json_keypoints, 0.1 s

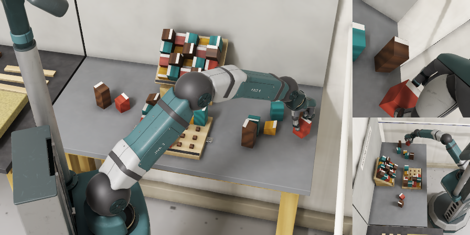R 729 245 80, 3 -7 -100, 91 42 0, 21, tips 15 21 124, 15 71 125, 6 44 66. Base. Camera 52 -913 1270, 16 73 -66, 97 -25 -4
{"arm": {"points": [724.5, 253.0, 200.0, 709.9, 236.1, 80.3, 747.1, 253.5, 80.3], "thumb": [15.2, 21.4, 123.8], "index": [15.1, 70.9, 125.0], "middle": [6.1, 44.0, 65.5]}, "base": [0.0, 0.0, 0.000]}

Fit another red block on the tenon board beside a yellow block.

{"arm": {"points": [693.6, 267.5, 247.8, 686.3, 252.3, 128.2, 709.6, 264.5, 128.1], "thumb": [16.1, 36.2, 120.8], "index": [17.0, 55.5, 121.2], "middle": [6.1, 44.2, 63.5]}}
